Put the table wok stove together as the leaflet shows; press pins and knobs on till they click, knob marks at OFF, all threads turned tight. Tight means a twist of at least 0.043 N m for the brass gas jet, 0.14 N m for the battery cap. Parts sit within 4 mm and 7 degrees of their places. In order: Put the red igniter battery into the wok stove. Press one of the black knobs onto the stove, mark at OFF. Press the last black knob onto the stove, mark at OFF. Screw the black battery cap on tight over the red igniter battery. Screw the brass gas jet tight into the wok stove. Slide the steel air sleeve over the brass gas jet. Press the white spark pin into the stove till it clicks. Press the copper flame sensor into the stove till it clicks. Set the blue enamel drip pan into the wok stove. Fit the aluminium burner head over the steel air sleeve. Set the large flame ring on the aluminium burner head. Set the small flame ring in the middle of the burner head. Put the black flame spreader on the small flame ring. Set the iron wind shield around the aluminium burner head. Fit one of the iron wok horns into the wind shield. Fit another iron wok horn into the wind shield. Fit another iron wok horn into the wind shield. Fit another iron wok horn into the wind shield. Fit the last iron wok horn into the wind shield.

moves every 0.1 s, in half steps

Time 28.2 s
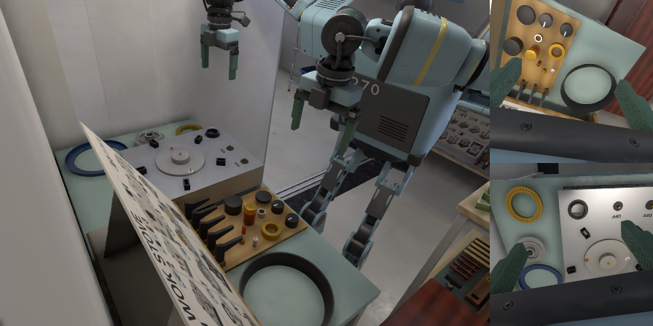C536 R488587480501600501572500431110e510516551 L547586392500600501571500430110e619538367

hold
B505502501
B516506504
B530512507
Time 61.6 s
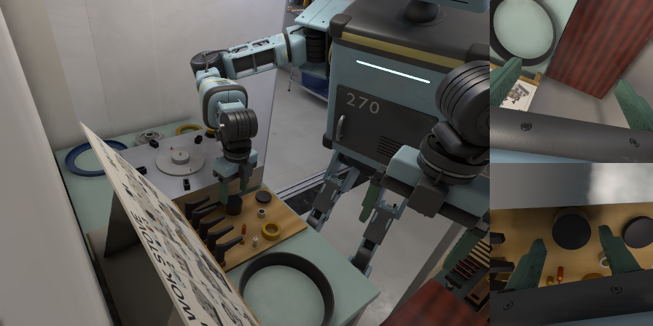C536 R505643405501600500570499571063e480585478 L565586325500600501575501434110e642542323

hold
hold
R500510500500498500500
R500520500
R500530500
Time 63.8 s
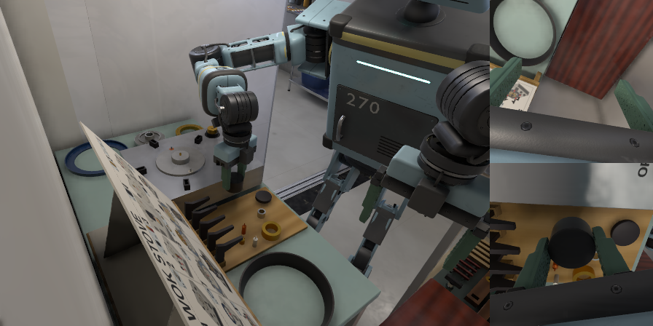C536 R503632409500600500559500581049e478579482 L565586325500600501575501434110e642542323

R474454593502416500500e494458595
R471476600500410500500
R471490602502410498500
R469494600502412500500
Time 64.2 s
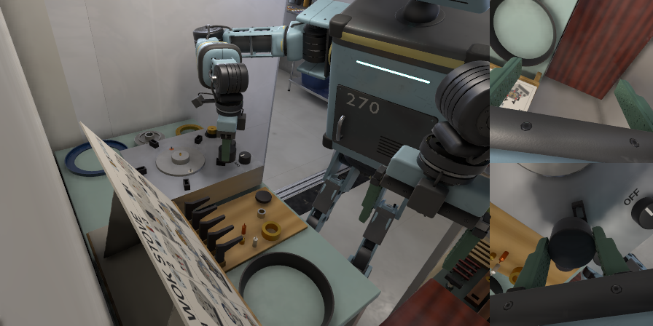C536 R497625430500600500496500600049e479571505 L565586325500600501575501434110e642542323

R469496598500414500500
R472494596500414500500
R472494594500416500500
R472496594502420500500
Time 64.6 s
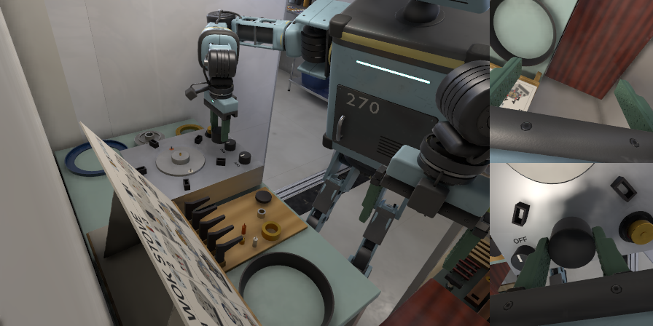C536 R491624452500600500437500578049e488564529 L565586325500600501575501434110e642542323

R472496593502424500500
R476498587500440500500
R477502577500462500500
R485516548502482500500
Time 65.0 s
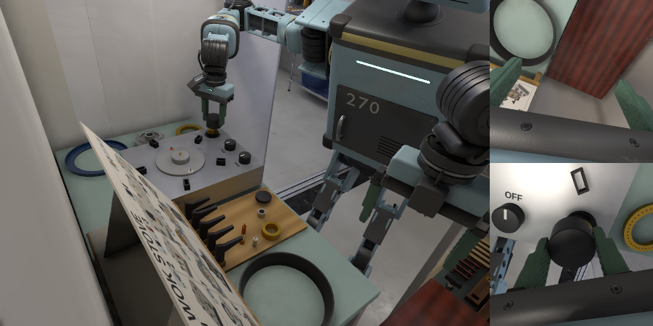C536 R485624471500600500410500543049e500555545 L565586325500600501575501434110e642542323

R495528515
R498522500
R500508498
hold
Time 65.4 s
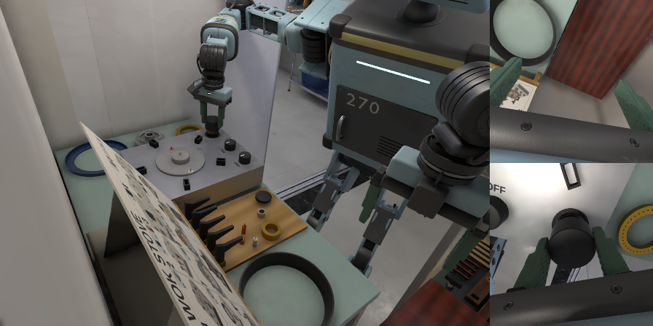C536 R484628472500600501409500541049e501555545 L565586325500600501575501434110e642542323

hold
hold
R498504498498500500500
R498506498
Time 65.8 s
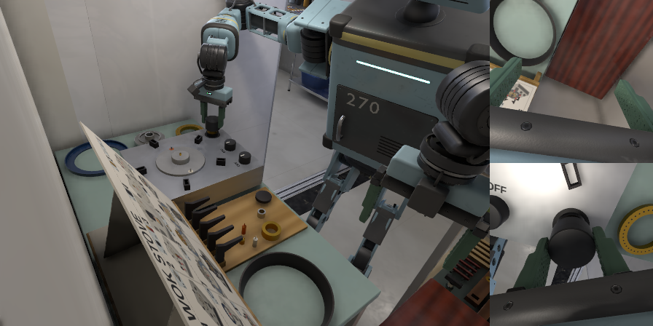C536 R484628472500600500409500541049e501555545 L565586325500600501575501434110e642542323

R500508500
R500510500
R500512500
R500512500
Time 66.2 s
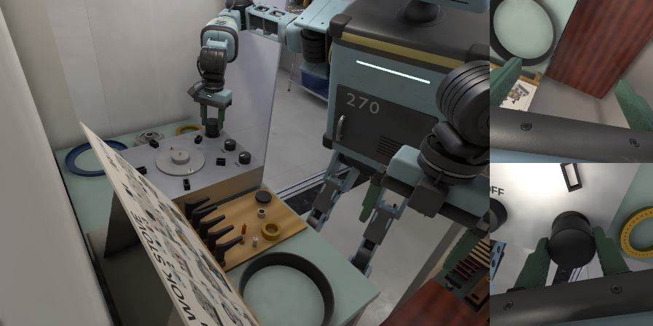C536 R484630472500600500409500541049e500555545 L565586325500600501575501434110e642542323

R500512500
R500512500
R500510500
R500500500
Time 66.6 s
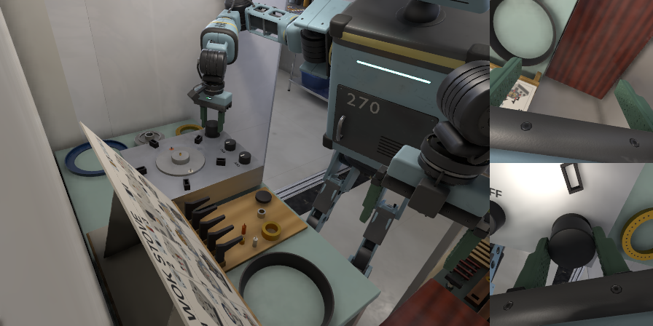C536 R484632472500600500409500541049e500555545 L566586325500600501575501434110e642542323

hold
hold
hold
hold
hold
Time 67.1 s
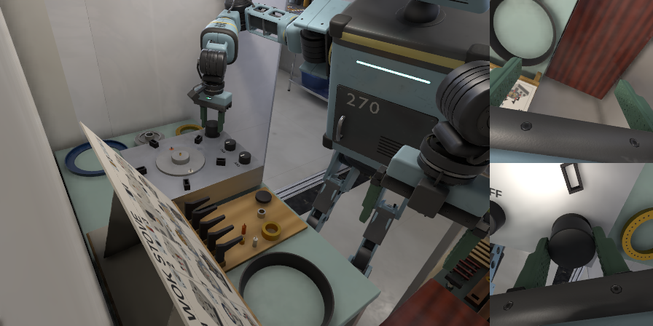C536 R484631472500600500409500541049e500555545 L565586325500600501575501434110e642542323

R500500502500506500500
R500500502500538500500
R500500502500574498500
R500500502500598498500
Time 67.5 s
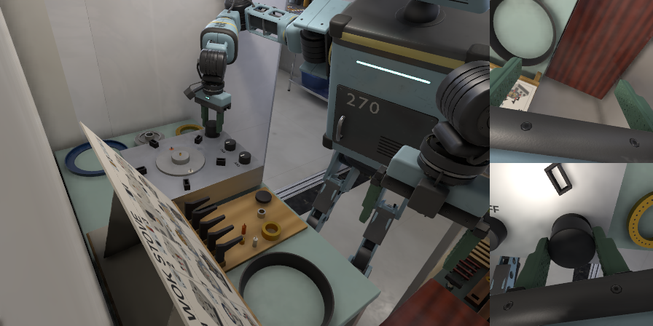C536 R484632472500600500424500565049e500555545 L565586325500600501575501434110e642542323

R500500502500608498500
R502500502500610498500
R502500502498612500500
R502500500498612500500
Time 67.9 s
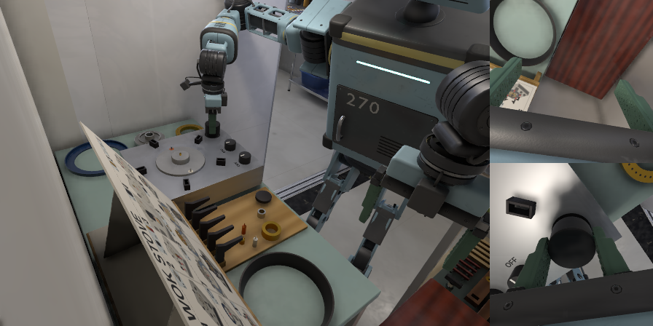C536 R484632472500600500497500600049e500555545 L565586325500600501575501434110e642542323

R502500500498612498500e503506505
R502500500498612498500
R502500500498612500500
R502500500500612500500
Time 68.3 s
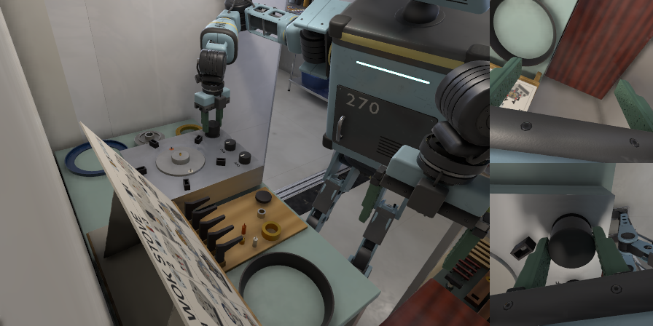C536 R484632473501600500573499568049e500555545 L565586325500600501575501434110e642542323

R502500498498614500500
R502500498498614500500
R500500498500612500500
R500500498500612500500
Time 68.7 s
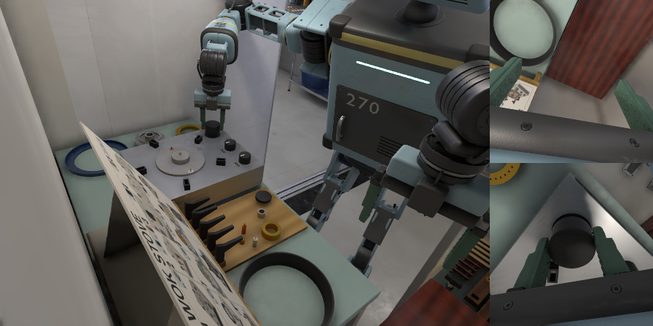C536 R485632473501600500599499489049e500555545 L565586325500600501575501434110e642542323

R500500498498612500500e503506505
R500500498498612500500
R498500498500612500500
R498500498500612500500
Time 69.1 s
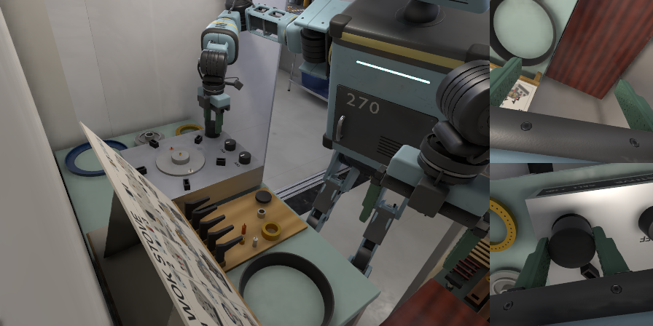C536 R485632473500600500557500418049e500556545 L565586325500600501575501434110e642542323

R498500498498614500500
R498500498498614500500
R498500500498612500500
R498500500498612500500
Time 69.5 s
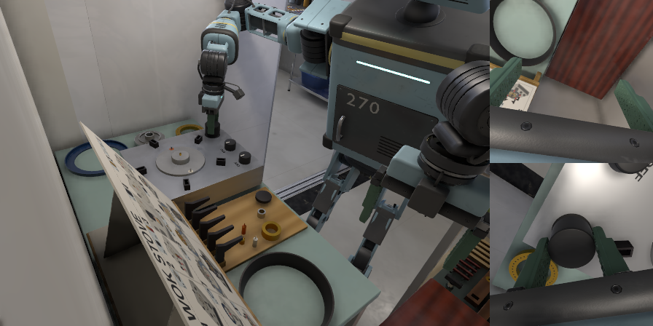C536 R485632472500600500486500401049e500555545 L565586325500600501575501434110e642542323

R498500500498612500500e503506505
R498500500498612500500
R498500500498614500500
R498500502500610500500
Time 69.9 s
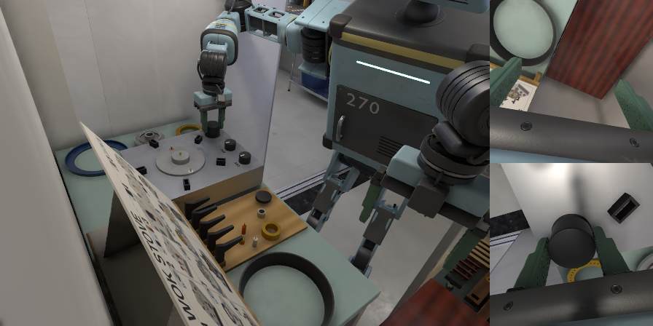C536 R485632472501600500411501455049e500556545 L565586325500600501575501434110e642542323

R498500502500574500500
R500500502500530500500
R500500502
hold
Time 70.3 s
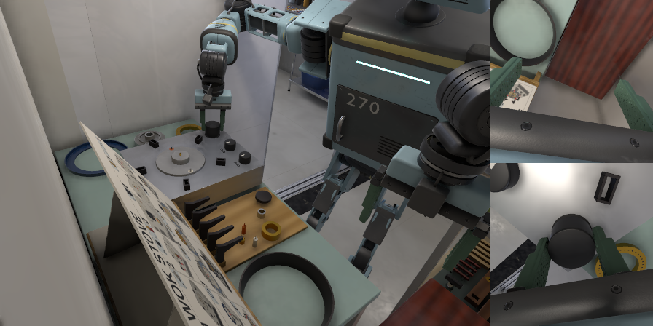C536 R485632472501600500401501487049e500556545 L565586325500600501575501434110e642542323

R500500502500496500510
R500500502500466500509
R500500502500428500500
R500500500500404500500
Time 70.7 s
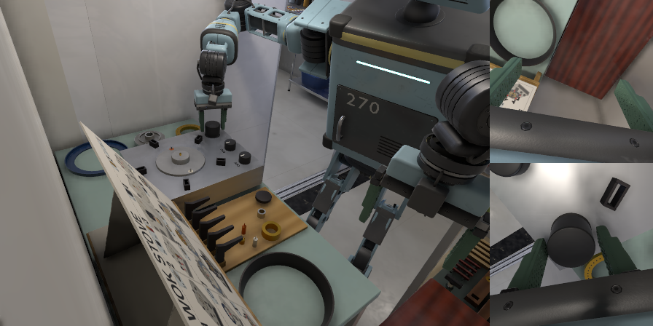C536 R484632472501600500408501461058e500556545 L565586325500600501575501434110e642542323

R500500500500392500500
R500500500500388500500e501504504
R500500500500388500500
R500500500500388500500
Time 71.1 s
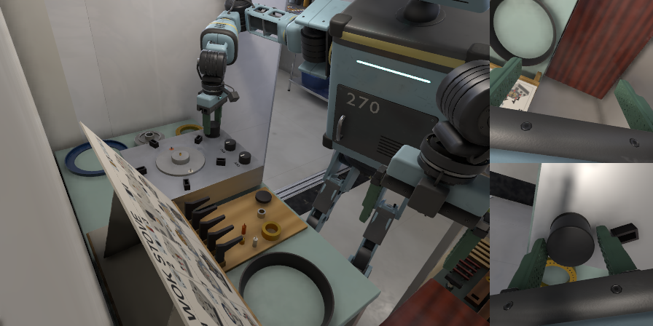C536 R484632472501600500457500410058e500556545 L565586325500600501575501434110e642542323

R502502500500388500500
R500500500500388502500
R500500500500388500500
R500500500500388500500
